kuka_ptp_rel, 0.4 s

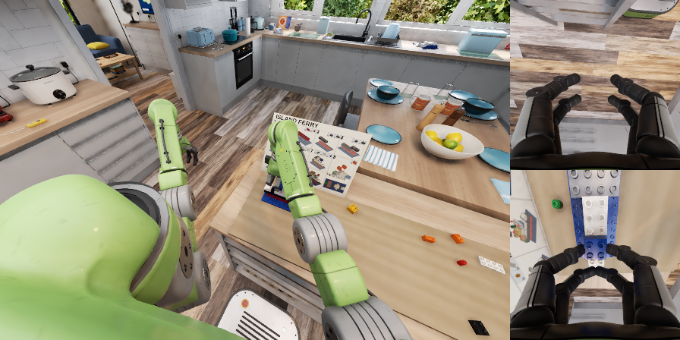R joints -39 39 37 35 123 144 -21, 530 164 109, -1 0 -100, -100 -5 1, 25, tips 18 -20 146, 18 22 146, -18 6 142, -18 -5 141. L joints 46 2 89 26 70 -159 26, 405 529 146, 0 0 -100, -100 -4 0, 43, tips 18 30 146, 18 -29 146, -18 -30 146, -18 30 147. Torso joints 719. Base. Camera 103 40 684, 59 31 -75, 46 -89 0

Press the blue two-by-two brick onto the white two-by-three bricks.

R: PTP_REL {A1 -0.01, A2 -0.42, A3 0.26, A4 0.18, A5 -0.04, A6 0.05, A7 -0.03}
R: GRIP(10.4)
R: SET_index({index_x 1.0, index_y 0.0, index_z 0.0})
L: GRIP(43.5)
